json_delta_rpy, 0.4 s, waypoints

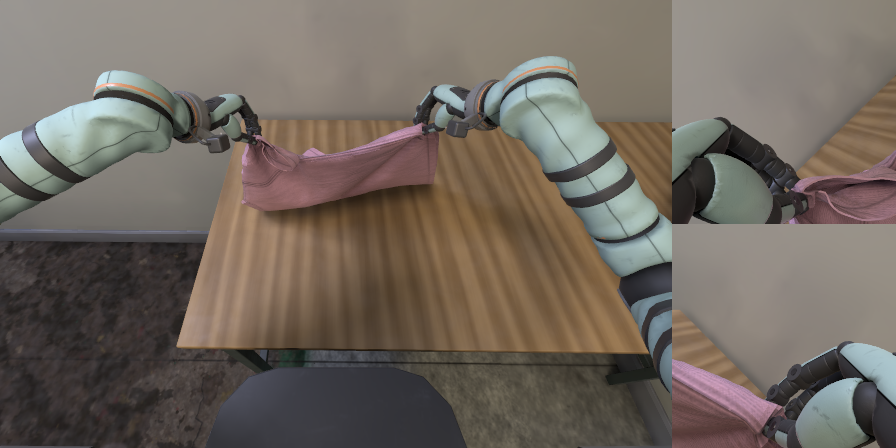R 545 -155 263, 20 28 -94, 94 22 26, 0, tips 12 37 102, 22 45 104, 4 47 104. L 518 143 265, 20 -28 -94, -94 22 -27, 0, tips 14 -37 103, 18 -48 106, 4 -43 104. Base. Head 0 52. Camera 105 0 615, 56 0 -83, 0 -100 0

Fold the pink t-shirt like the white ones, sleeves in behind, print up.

{"right": {"position": {"x": 6.3, "y": 0.4, "z": 69.5}, "rotation": {"roll": 3.3, "pitch": -3.5, "yaw": -2.9}, "thumb": {"thumb_x": 4.1, "thumb_y": 20.4, "thumb_z": -10.9}, "index": {"index_x": -5.2, "index_y": -13.6, "index_z": -6.6}, "middle": {"middle_x": -0.1, "middle_y": -6.0, "middle_z": -2.5}}, "left": {"position": {"x": 14.9, "y": 0.5, "z": 69.6}, "rotation": {"roll": -2.9, "pitch": -3.7, "yaw": 2.1}, "thumb": {"thumb_x": 2.0, "thumb_y": -22.9, "thumb_z": -12.0}, "index": {"index_x": -1.4, "index_y": 19.9, "index_z": -9.3}, "middle": {"middle_x": 0.3, "middle_y": 5.9, "middle_z": -3.1}}, "base": {"forward": 0.0, "left": 0.1, "turn_left": 0.0}, "head": {"pan": -0.1, "tilt": 0.0}}
